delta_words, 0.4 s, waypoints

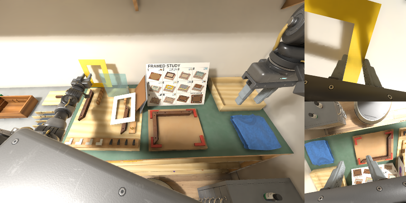R 296 301 243, 0 100 0, -100 0 -8, 50. L -462 594 699, 1 11 99, -100 0 1, 36. Base. Head 20 52. Camera 763, 0 79 62, 100 0 0

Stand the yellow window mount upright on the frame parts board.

R right 0 tipaway 0 L right 6 down 3 tipaway 0 close 35 B500500499 E500500
